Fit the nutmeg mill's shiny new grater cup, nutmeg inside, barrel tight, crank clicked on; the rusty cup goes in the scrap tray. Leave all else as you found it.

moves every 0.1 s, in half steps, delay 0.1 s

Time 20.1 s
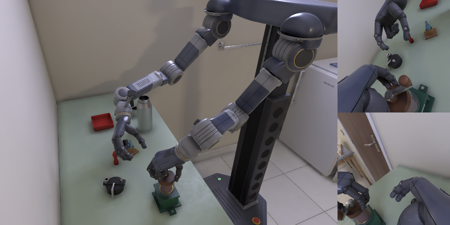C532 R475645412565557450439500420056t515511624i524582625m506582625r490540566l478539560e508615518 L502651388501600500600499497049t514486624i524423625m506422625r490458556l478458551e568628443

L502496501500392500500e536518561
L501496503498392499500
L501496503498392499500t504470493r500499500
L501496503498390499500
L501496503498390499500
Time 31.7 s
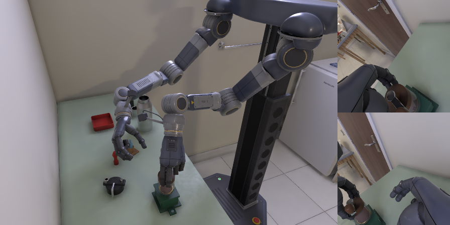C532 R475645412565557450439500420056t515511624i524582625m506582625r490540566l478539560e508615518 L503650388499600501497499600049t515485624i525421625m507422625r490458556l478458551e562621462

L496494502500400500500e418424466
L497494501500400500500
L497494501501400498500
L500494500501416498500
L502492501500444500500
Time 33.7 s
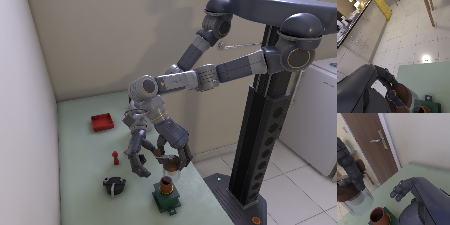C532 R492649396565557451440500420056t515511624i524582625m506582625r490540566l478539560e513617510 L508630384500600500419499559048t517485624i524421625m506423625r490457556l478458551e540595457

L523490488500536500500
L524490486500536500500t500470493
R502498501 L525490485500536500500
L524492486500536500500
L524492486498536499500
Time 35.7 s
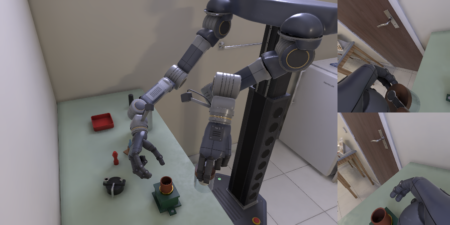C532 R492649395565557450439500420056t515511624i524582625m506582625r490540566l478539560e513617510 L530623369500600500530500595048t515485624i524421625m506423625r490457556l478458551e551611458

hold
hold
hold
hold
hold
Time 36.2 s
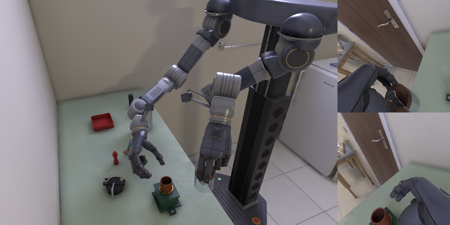C532 R492649396565557450439500420056t515511624i524582625m506582625r490540566l478539560e513617510 L530623369500600500530500596048t515485624i524421625m506423625r490457556l478458551e551611458

R513510494 L502498504
R524524486t500502500
R532532481t500507500i500497500m500498500r500500499l500500499
R534532478t500504500m500497500r499500500l501500500
R532528481t500505500i500495500m500495500
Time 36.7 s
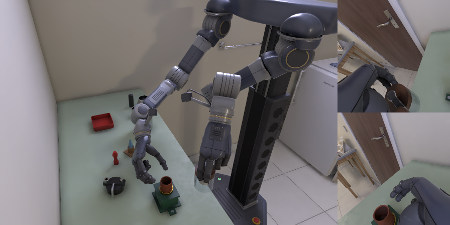C532 R497655392565557451440500420051t515515624i524581625m506581625r490540566l478539559e516618506 L530623369500600500530500596048t515485624i524421625m506423625r490457556l478458551e551611458

R524520486t500504500i500495500m500495500
R515510495i500495500m500495500
Rt500503500i500495500m500496500r501500500
Rt499504500i500495500m500495500
R501498503t499499500i500495500m500496500
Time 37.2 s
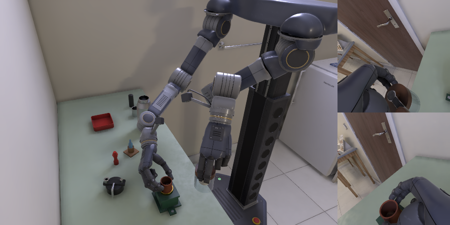C532 R501659389565557450439500420040t516519624i524574625m506575625r490540566l479539560e518618504 L530623369500600500530500596048t515485624i524421625m506423625r490457556l478458551e551611458

Ri500495500m500496500
Ri500500499m500495500
Ri500501500
Rt500504500i500498500m500499500
Rt501511498i499494499m500497498r499500498l500500499
Rt501517497i499491498m500494497r500500497l500500497
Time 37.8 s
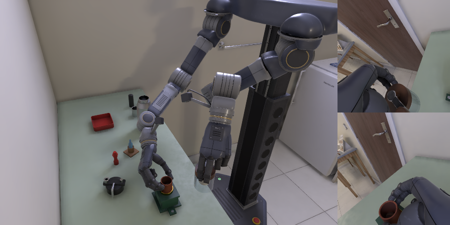C532 R501659389565557450439500420037t515518625i524570625m507570625r490540566l479539560e518618504 L530623369500600500530500596048t515485624i524421625m506423625r490457556l478458551e551611458

Rt501518496i499491498m499492497r500500497
Ri499490498m499492498r500500497l501500497
R502486501r500500497
R502462501r500500497l501501498
R497436512500498504500r500500497l500500498e475492523
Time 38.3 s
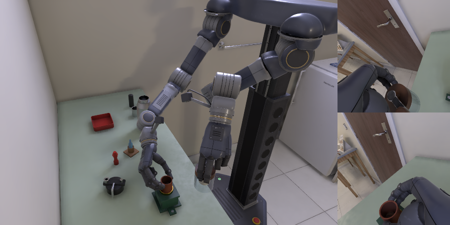C532 R501656389565557451440500420034t515520624i524569625m506569625r490540561l479539555e517618505 L530623369500600500530500596048t515485624i524421625m506423625r490457556l478458551e551611458

R490420529500494507500
R483414545501490510500r500501497l500500498
R477414559500488512500 L501498503
R473420566501484514500
R470428571503482515500r499501499l500501499
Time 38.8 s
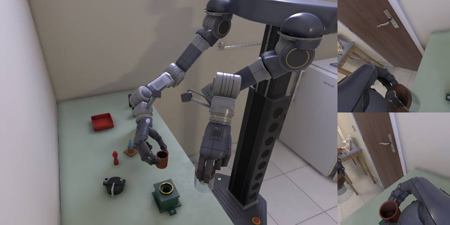C532 R496636400563563456446496416034t515520624i524569625m506569625r491541557l479540552e511617514 L530623369500600500530500596048t515485624i524421625m506423625r490457556l478458551e551611458

R468440579502482517500e467482541
R464454586501480519500
R461468591502480520500r500501499l500501499
R462480593502478520500
R462490593502478520500
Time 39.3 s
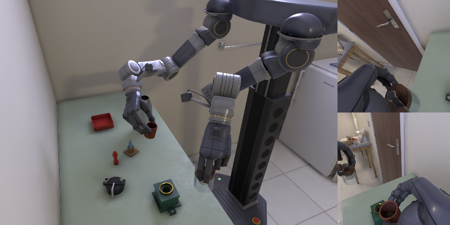C532 R485624425557576469464489407034t515520624i524569625m506569625r490542556l478541551e503613528 L530623369500600500530500596048t515485624i524421625m506423625r490457556l478458551e551611458

R462494593503478523500e485486542
R462496593503478523500e485484542
R462496593502478520500e488484540
R462496593502478520500e490484538
R462496593503478523500
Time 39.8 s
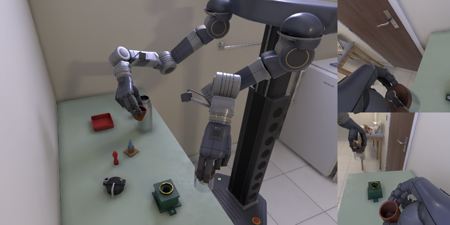C532 R475623449546586480484487402034t515520624i524569625m506569625r490542556l478541551e501611538 L530623369500600500530500596048t515485624i524421625m506423625r490457556l478458551e551611458

R463498594503478523500
R463496594504478521500
R463496592502480520500
R463498592502480520500e492478537
R464502593504480521500e493476540
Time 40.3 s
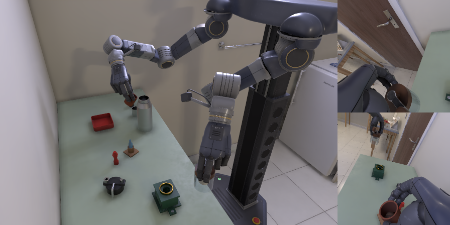C532 R462623478529595491508488401034t515520624i524569625m506569625r490542556l478541551e499606551 L530623369500600500530500596048t515485624i524421625m506423625r490457556l478458551e551611458

R464510593504480521500
R465524588504480521500
R469540581502480520500
R473554574503482518500
R475568567503486515500 Lt503470493
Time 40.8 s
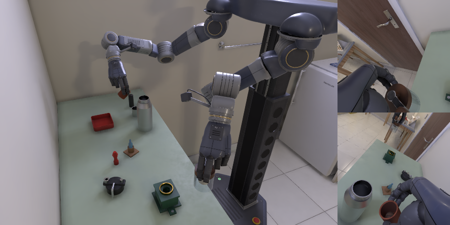C532 R452633502512599498528494404034t515520624i524569625m506569625r490542556l478541551e501605560 L530623369500600500530500596048t515485624i524421625m506423625r490457556l478458551e551611458

R476574560501486514500
R479574555502488513500e509504512
R484564547503490511500e506500510
R489548535501492510500
R493530519500494507500
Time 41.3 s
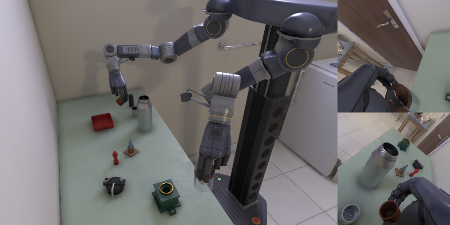C532 R446651517501600499538499408034t515520624i524569625m506569625r490542556l478541551e504606563 L530623369500600500530500596048t516485624i524421625m506423625r490457556l478458551e551611458

hold
hold
hold
hold
R504498500
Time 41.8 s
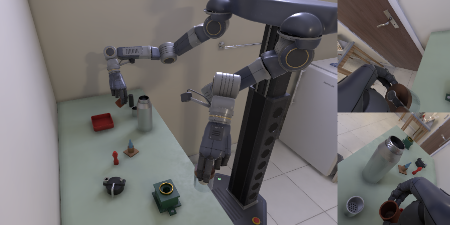C532 R445653518500600500539500408034t515520624i524569625m506569625r490542556l478541551e504607563 L530623369500600500530500596048t516485624i524421625m506423625r490457556l478458551e551611458

R504498500501500503500
R508500502496500511500
R513504505491500520500
R520510509488502528500
R527514513486500531500
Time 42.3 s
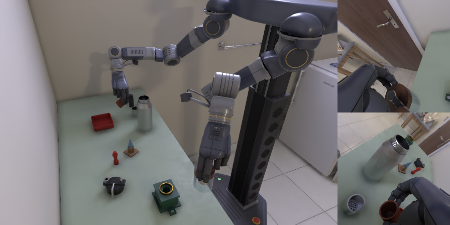C532 R447655519486599494539500408034t515520624i524569625m506569625r490542556l478541551e513613567 L530623369500600500530500596048t516485624i524421625m506423625r490457556l478458551e551611458

R529518514485500533500
R530520513484500535500
R529520510486500536500e587550498
R526518511486500536500
R523512509484500535500
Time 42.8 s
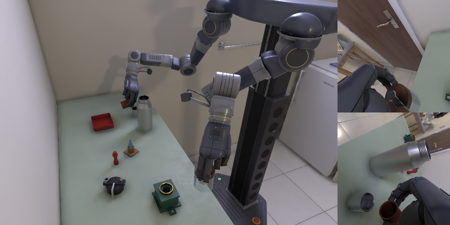C532 R453660522454587481539500408034t515520624i524569625m506569625r490542556l478541551e536628567 L530623369500600500530500596048t516485624i524421625m506423625r490457556l478458551e551611458

R519508507485500533500
R516504505487500530500
R512502503488498528500
R510500503488500528500
R510500503489500526500
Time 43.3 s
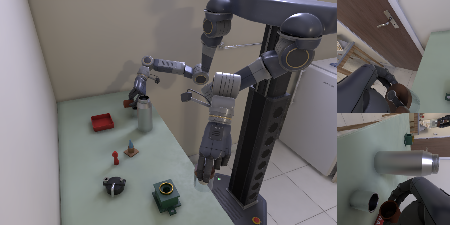C532 R456661523431567471539500408034t515520624i524569625m506569625r490542556l478541551e552636556 L530623369500600500530500596048t516485624i524421625m506423625r490457556l478458551e551611458

R510500503491500523500
R510500503492500521500
R508500502492500518500
R508500502493500517500
R508500502494500515500
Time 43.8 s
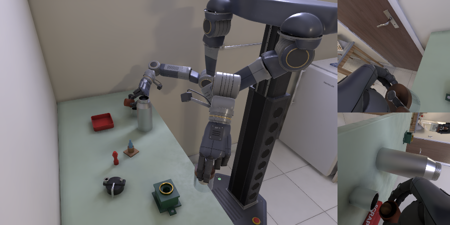C532 R457660523421551467538500408034t515520624i524569625m506569625r490542556l478541551e558638548 L530623369500600500530500596048t516485624i524421625m506423625r490457556l478458551e551611458

R506500501495500513500
hold
R503500499499500502500
hold
hold
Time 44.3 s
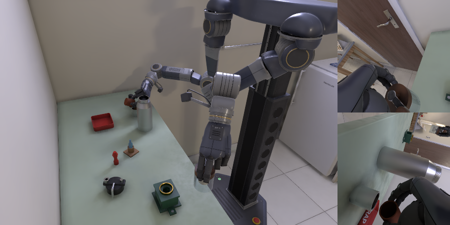C532 R457660523417544466538500408034t515520624i524569625m506569625r490542556l478541551e560638544 L530623369500600500530500596048t516485624i524421625m506423625r490457556l478458551e551611458

hold
hold
hold
R505498499
Lt501470493i499515497m500513497
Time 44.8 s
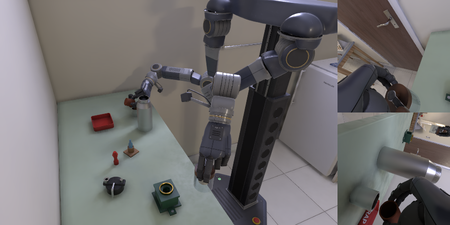C532 R457660523417544466538500408034t515520624i524569625m506569625r490542556l478541551e560638544 L530623369500600500530500596048t516485624i524421625m506423625r490457556l478458551e551611458

R503498499
hold
hold
R498478496501500498500
R488462493501502494500
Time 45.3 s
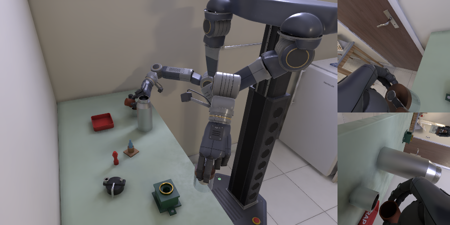C532 R457660523417544466538500408034t515520624i524569625m506569625r490542556l478541551e560638544 L530623369500600500530500596048t514485624i525421625m506422626r490457556l478458551e551611458

R464468482505504484500
R442484468507508476500
R430494461509510473500
R428500460510512471500 Lt504470493
R428502460510512471500
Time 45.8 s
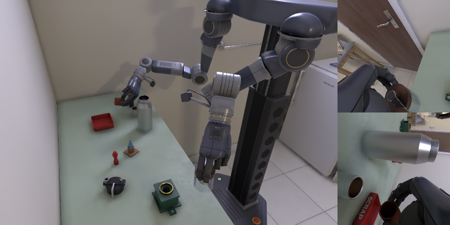C532 R441656515428564475531499405034t515520624i524569625m506569625r490542556l478541551e542633560 L530623369500600500530500596048t514485624i525421625m506422626r490457556l478458551e551611458

R428502460510510471500
R432508462509510473500
R439518466508510475500
R462528478505508484500
R484530491503504495500
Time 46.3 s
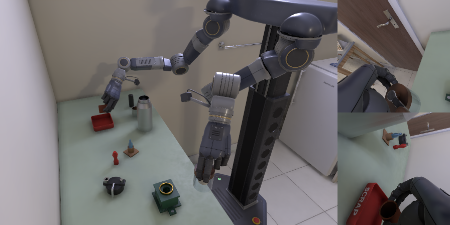C532 R424661507444581486523499403034t515520624i524569625m506569625r490542556l478541551e518621561 L529623369500600500530500596048t515485624i525421625m506422626r490457556l478458551e551611458

R501520498
hold
R504500500
hold
R503502499
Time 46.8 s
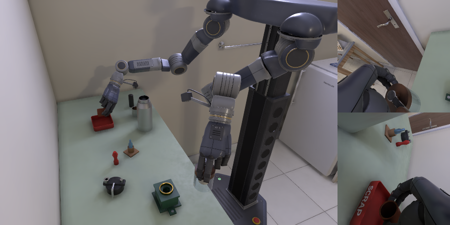C532 R424664507444582487522500403034t515520624i524569625m506569625r490542556l478541551e517621560 L530623369500600500530500596048t515485624i525421625m506422626r490457556l478458551e551611458

R501518498
R500536496
R500542496500500500500
R501536498
R503520499
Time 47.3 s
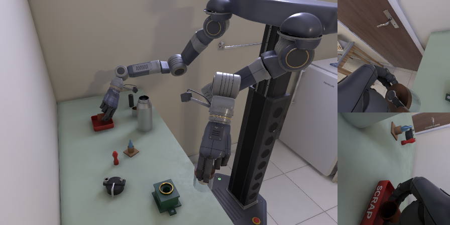C532 R424673506444582487522500403034t515520624i524569625m506569625r490542556l478541551e517622557 L530623369500600500530500596048t515485624i525421625m506422626r490457556l478458551e551611458

R504504500500500500500t501513498i499492498m500494498r500501500
Rt500504499i500497499m500498499
R503498499500498500500t500499500i500501500m500501500r500499500
Rt500498500i500503500m500502500r500499500
Rt500498500i500504500m500504500
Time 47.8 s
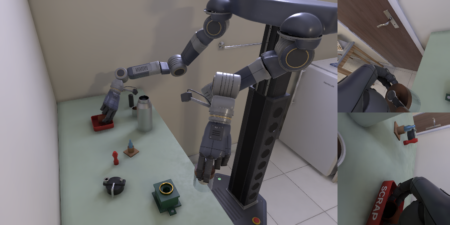C532 R424674506444582487523500403037t514518624i524570625m506570625r490542556l478541551e517622557 L530623369500600500530500596048t515485624i525421625m506422626r490457556l478458551e551611458

R503496499t500497500i500504500m500504500
Ri500506500m500506500r500500503l500500503
Rt501499500m500505500r500499503l500499503
R503494499r500499507l501498506
R503478499l500499503 Lt504470493i497516497
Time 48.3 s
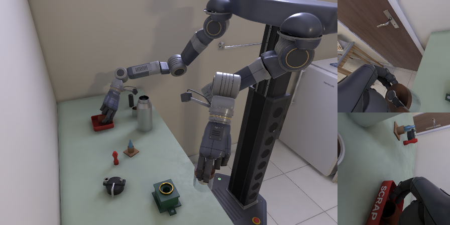C532 R424673506444582487523500403047t515515624i524577625m506577625r490541559l478541554e517622557 L530623369500600500530500596048t515485624i525421625m506422626r490457556l478458551e551611458

R505458503t500497500i500504500m500504500l500500503
R517442507501502494500t500496500i500505500m500505500r500500502l500500502
R531436514502504485500r500500502e502488529
R547452523504506477500
R559474530505508471500r500500501l501500501
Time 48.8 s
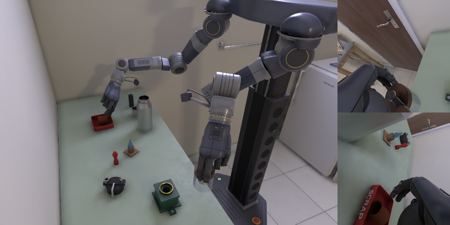C532 R430660509452587490520499402056t515512624i524582625m506582625r490541565l478540558e518620563 L530623369500600500530500596048t517485624i524421625m506423626r490457556l478458551e551611458

R564486533505510468500
R564488533505510468500
R564488533505508468500
R564488533505508468500 Lt501470493
R564488533505510468500
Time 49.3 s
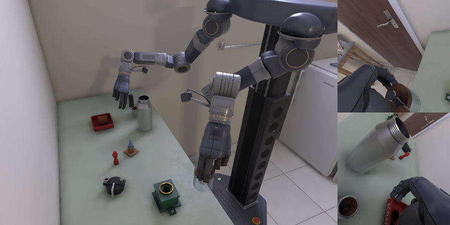C532 R447657517477597496512499401056t515511624i524582625m506583625r490541566l479540559e523621567 L530623369500600500530500596048t517485624i524421625m506423626r490457556l478458551e551611458

R561490531504510470500e513498517
R550492525503506474500
R537492519504504481500
R520494509
R509498501
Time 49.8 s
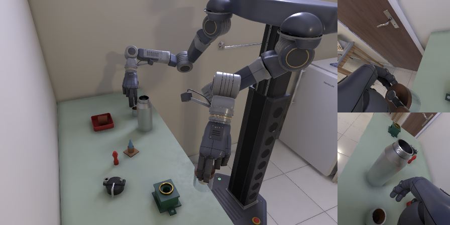C532 R460655525499600500505500400056t515511624i524582625m506583625r490541566l479540559e527622570 L530623369500600500530500596048t516485624i524421625m506423626r490457556l478458551e551611458

R504500498501500498500
hold
hold
R501516498
R500536500t500501500
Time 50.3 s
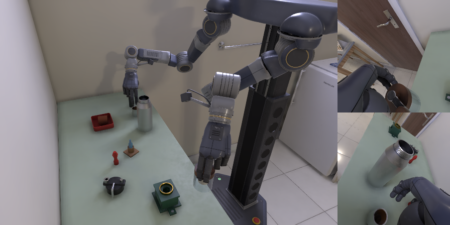C532 R460657524500600500505500400056t515511624i524582625m506583625r490541566l479540559e527622570 L530623369500600500530500596048t516485624i524421625m506423626r490457556l478458551e551611458

R501546498t500506500i500497500m500498500
R501548498499500502500t500504500m500497500
R503544499t500505500i500495500m500495500
R502534501t500504500i500495500m500495500
R502518501t500504500i500495500m500495500
